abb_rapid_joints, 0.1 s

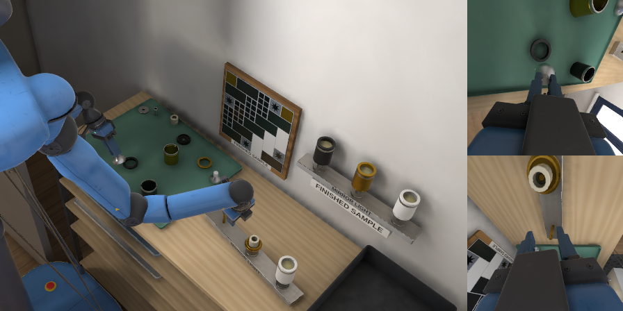R joints 40 22 85 19 -102 58, 506 -485 131, 26 19 -95, -97 9 -24, 46. L joints -13 -6 110 24 -89 17, 422 42 94, 15 -45 -88, -1 -89 45, 17. Torso joints 808. Base. Camera -368 -1126 1573, 54 42 -73, 68 -73 8
T_ROB_R: MoveAbsJ [40.3,21.7,84.6,18.7,-101.6,58.0], vmax, fine, tool0;
T_ROB_R: g_MoveTo 46.4;
T_ROB_L: MoveAbsJ [-13.3,-5.7,110.1,23.8,-88.9,17.5], vmax, fine, tool0;
T_ROB_L: g_MoveTo 16.6;
Set_torso [807.6];
Set_base [0.0,0.0,0.0];

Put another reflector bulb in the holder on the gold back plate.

T_ROB_R: MoveAbsJ [40.0,17.9,88.9,26.3,-100.9,54.6], vmax, fine, tool0;
T_ROB_R: g_MoveTo 70.4;
T_ROB_L: MoveAbsJ [-8.7,-4.5,107.5,33.5,-87.1,13.8], vmax, fine, tool0;
T_ROB_L: g_MoveTo 11.7;
